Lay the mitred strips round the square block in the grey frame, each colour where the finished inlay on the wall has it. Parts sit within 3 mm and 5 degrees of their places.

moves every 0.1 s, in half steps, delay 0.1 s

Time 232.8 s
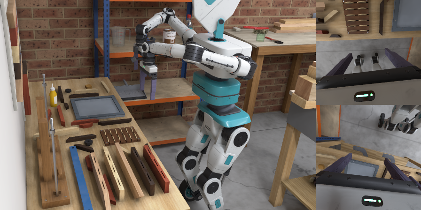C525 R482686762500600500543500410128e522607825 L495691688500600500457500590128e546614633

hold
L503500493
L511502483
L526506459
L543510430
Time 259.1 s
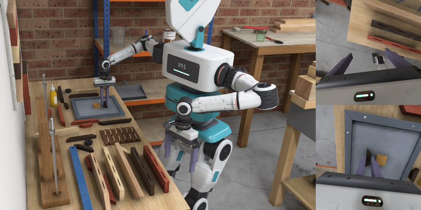C525 R429736746500600500406500466018e492643778 L533711554500600500431500572128e605624540

hold
hold
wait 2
R500488500
R501474497
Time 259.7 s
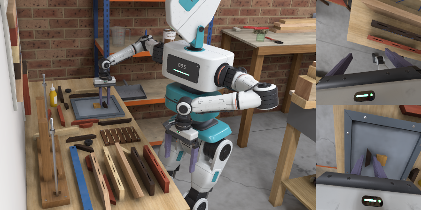C525 R429737746500600500406500466034e492643778 L533711554500600500431500572128e605624540

R502456489
R504444473e506500501
R510442441500502500500e491504497
R512450411e467500490
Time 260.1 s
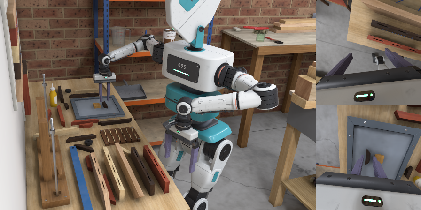C525 R429728743500600500406500466034e493642778 L533711554500600500431500572128e605624540

R514470393e450498485
R517488386500502500500
R518498384
R518502384499502498500
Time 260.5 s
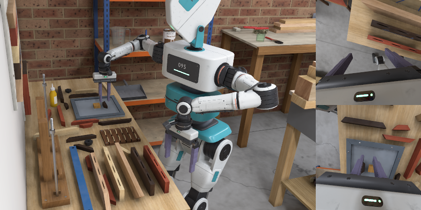C525 R433720718499600500405499468034e479640773 L533711554500600500431500572128e604623540

R516500385499504498500
R517500386
R519500385
R518500384497502499500
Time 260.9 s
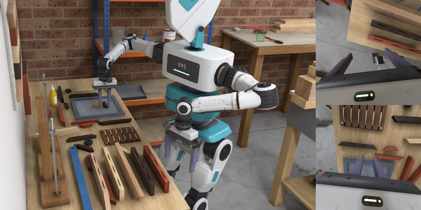C525 R437721693500600501405500469034e458638759 L533711554500600500431500572128e604623540

R516498385
R516498385498502501500
R516500385498504501500e435484389 Le500502500
R519500385
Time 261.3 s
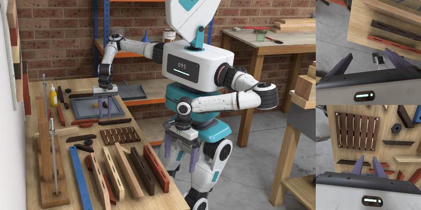C525 R440720670500600500404500471034e445636743 L533711554500600500431500572128e604623540

R516500385
R518502384499502498500
R518506384
R516508385498502501500
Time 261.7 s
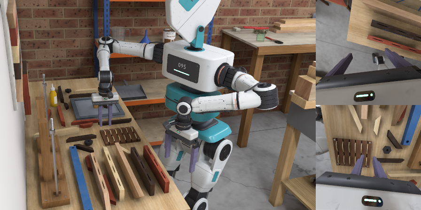C525 R444721641501600501404501473034e434634710 L533711554500600500431500572128e604624540

R517512391e500502393
R514510400e507504400
R509506430498502501500e508506435
R505504461e506506465
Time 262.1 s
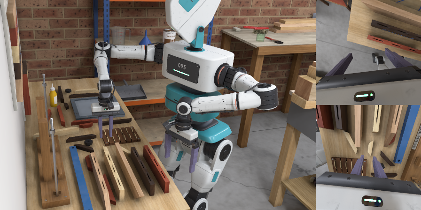C525 R447723621500600501404500474034e435635692 L533711554500600500431500572128e605624540

R503504486e502504489
R500500496e500500500
Re499498503
hold
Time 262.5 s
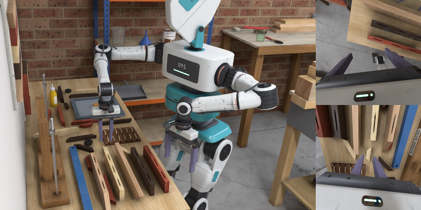C525 R448724615500600500403500475034e435636687 L533711554500600500431500572128e605624540

hold
hold
R499518503500498500500
R499540503
R498556501500498500500
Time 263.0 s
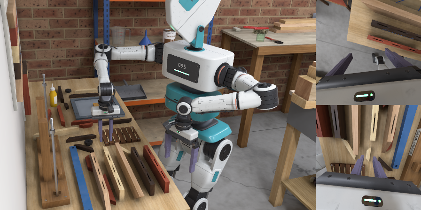C525 R448725616500600500403500474034e435636687 L533711554500600500431500572128e605624540

R500560500
R500550500
R500536500500500500466
R498520501
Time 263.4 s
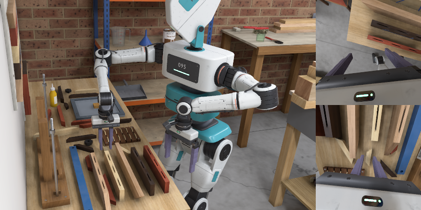C525 R448738616500600500404500473034e436643685 L533711554500600500431500572128e605624540

R500510500
hold
hold
hold
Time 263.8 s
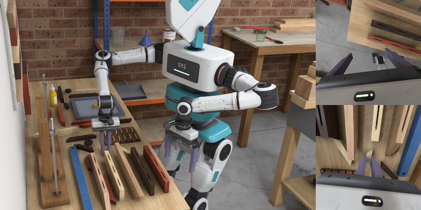C525 R448740616500600500404500473018e436644684 L533711554500600500431500572128e605624540

hold
R500488500
R499474503
R497454509
R492440524
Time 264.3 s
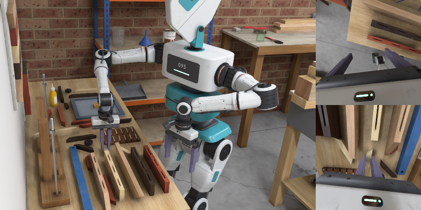C525 R448736616500600500404500473018e436643685 L533711554500600500431500572128e605624540

R479434556500498500500
R469440584e490462595 Le500502500
R464458599501498497500e496474605
R461476606e506486608
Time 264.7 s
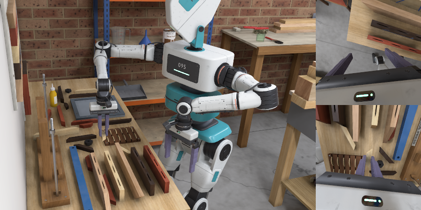C525 R442722633500600499404500472018e434634706 L533711554500600500431500572128e605624540

R461490609502498499500
R463498608
R463500608501498502500
R461502609
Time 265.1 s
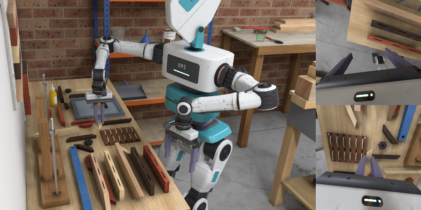C525 R434720654500600499404500471018e437634724 L533711554500600500431500572128e605624540

R461502606502498499500
R461500606502498499500
R460500607
R461500609501498502500
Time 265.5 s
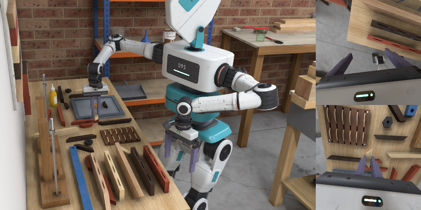C525 R426720678501600499405500469018e447636746 L533711554500600500431500572128e605624540

R463502608
R461502606503498501500
R460502607502498499500
R461504606e547510536
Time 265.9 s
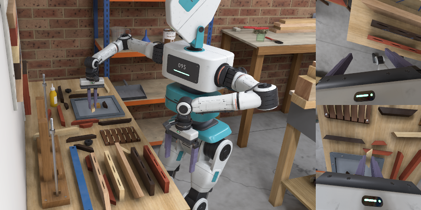C525 R416721704501600499405500468018e462638762 L533711554500600500431500572128e605624540

R461508606501498502500e541512530
R460510604e535508525
R464510602503498501500e525504517
R467510593502498499500e517502511
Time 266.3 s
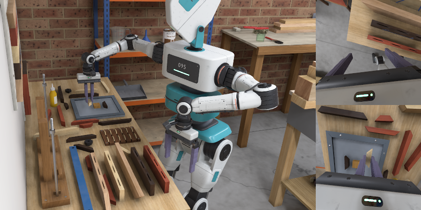C525 R409723725500600499406500467018e468640767 L533711554500600500431500572128e605624540

R476508566e508500505
R487504535e504500502
R494502513e500502500
hold
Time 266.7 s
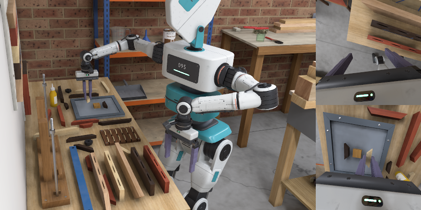C525 R404724737501600500406501466018e470640769 L533711554500600500431500572128e605624540

hold
hold
R500516500
R503534501499500503500
R503544501
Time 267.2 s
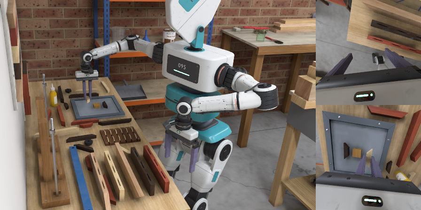C525 R404725737501600500406501466018e470640768 L533711554500600500431500572128e605624540

R504546502
R503538501
R500526500500500500516
R500514500
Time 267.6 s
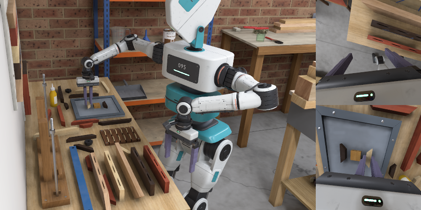C525 R405735738500600500406500466018e469640768 L533711554500600500431500572128e605624540

R500506500
hold
hold
hold
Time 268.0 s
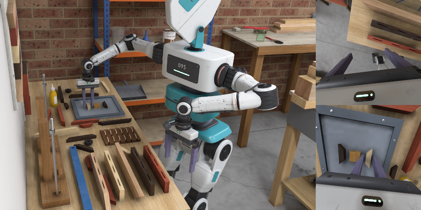C525 R405737738500600500406500466034e468640767 L533711554500600500431500572128e605624540

hold
R500488500
R499474498
R501458490500506500500
R504446476500516500500
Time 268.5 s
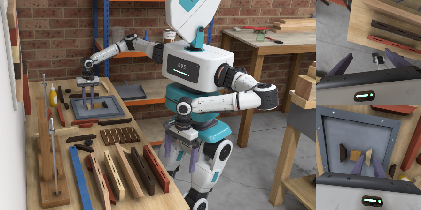C525 R405733737500600500406500467034e469640768 L533711554500600500431500572128e605624540

R508446450500536500500e499504498
R510454424500556500500e483504489
R511474410500566500500e470498479
R513492403499570498500
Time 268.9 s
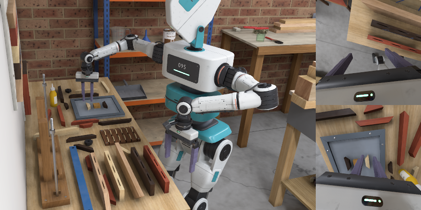C525 R407722724499600500400499498034e468640767 L533711554500600500431500572128e605624540

R513502403499572498500
R513506403499572498500
R512512401500572500500
R513516403500572500500
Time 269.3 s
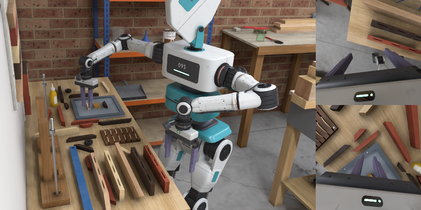C525 R409723703500600500413500550034e459638760 L533711554500600500431500572128e605624540

R513518406498568501500
R511516414498562501500
R507512441497544499500
R505508468497526499500
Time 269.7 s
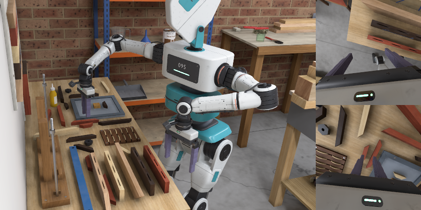C525 R412727683500600500448500586034e447637746 L533711554500600500431500572128e605624540

R501504487500512500500
R500500496
hold
hold
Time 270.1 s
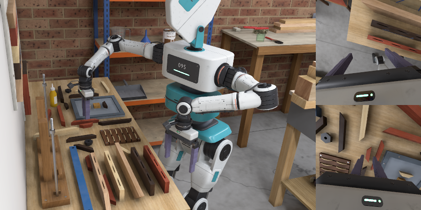C525 R412727681500600500453500588034e446637744 L533711554500600500431500572128e605624540

R500514500498502501500
R501530497498506501500
R502544499e490502488
R500548500500502500500e489500483
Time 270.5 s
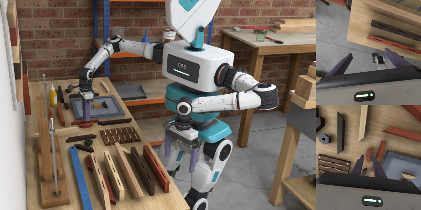C525 R413731681499600500455500589034e445638744 L533711554500600500431500572128e605624540

R499540498
R500528500500500500466
R501516502
R500506500
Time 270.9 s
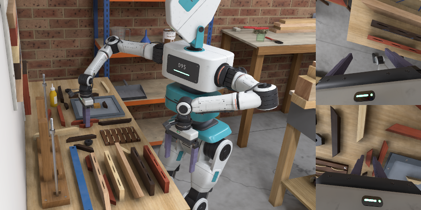C525 R413740681500600500456500590024e443638740 L533711554500600500431500572128e605624540

hold
hold
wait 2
R500488500
R499474503
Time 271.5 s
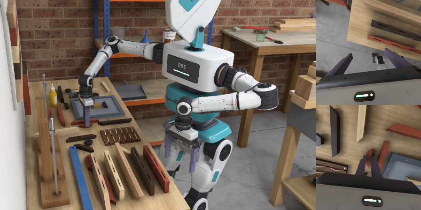C525 R413740680500600500456500590018e443638740 L533711554500600500431500572128e605624540

R499454510500502500500
R500442526
R500436555499502498500
R502442584499504498500
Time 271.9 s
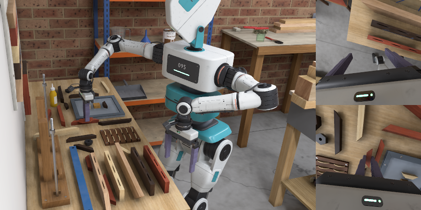C525 R412729685499600500456500590018e449637749 L533711554500600500431500572128e605624540

R501460602
R499480605502504499500
R499494605502506499500
R500500607
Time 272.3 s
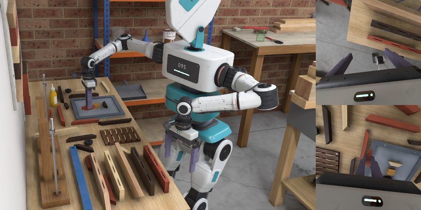C525 R412721704500600499459501591018e460638761 L533711554500600500431500572128e605624540

R500502607503504501500e559514540
R500504607503506501500e559516536
R498506606500506500500
R499508605500504500500
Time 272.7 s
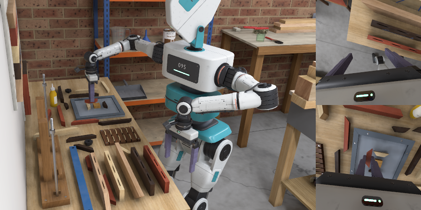C525 R413721727500600499462500593018e473641770 L533711554500600500431500572128e605624540

R500510603500504500500
R500508593503504501500e529506512
R499506565
R498504534
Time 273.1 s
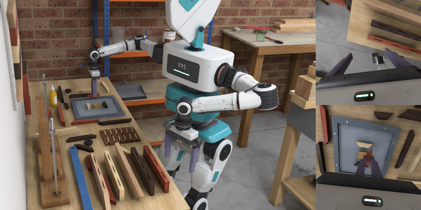C525 R413723751500600499466501594018e483643775 L533711554500600500431500572128e605624540

R500502514500502500500
R500500504
R500500500500500500500
hold
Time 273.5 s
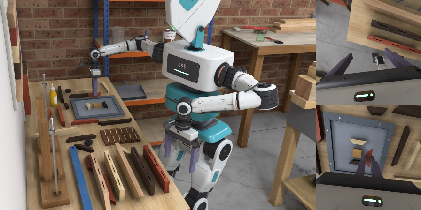C525 R413724755500600499466501594018e484643775 L533711554500600500431500572128e605624540

hold
R500516500
R501534497
R501546497
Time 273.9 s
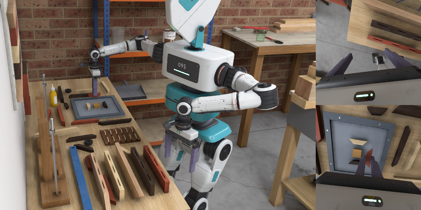C525 R413726754500600499466500594018e483642775 L533711554500600500431500572128e605624540

R501546497
R502538499e496508498
R502526499500500500516
R500514500
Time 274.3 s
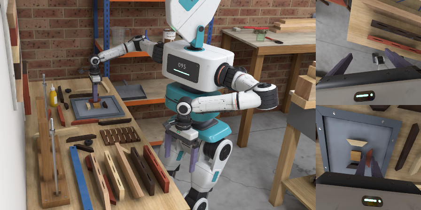C525 R413736754500600500466500594018e481643774 L533711554500600500431500572128e605624540

R499506498
hold
hold
hold
